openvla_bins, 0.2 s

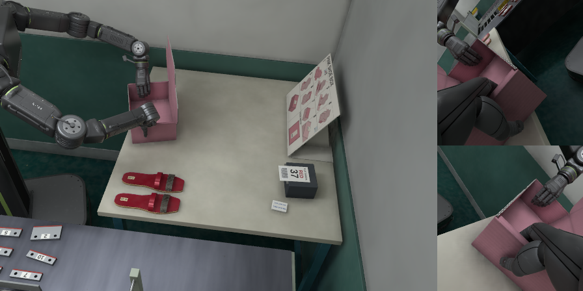R -303 -47 1702, -4 75 65, -23 -64 73, 4, tips 16 36 104, 18 52 105, 4 52 104, -11 52 102, -23 51 92. L -358 -248 1900, -1 64 77, -6 -77 64, 29, tips 14 -22 104, 16 -65 106, 3 -62 105, -10 -58 102, -23 -60 91. Base. Camera 2045, 6 -70 -71

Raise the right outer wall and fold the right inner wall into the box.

137 144 113 128 132 130 0 128 127 128 128 127 128 128 127 128 128 128 128 128 127 128 134 140 109 128 124 114 205 128 134 128 128 119 128 128 118 127 128 118 129 128 117 127 128 128 128
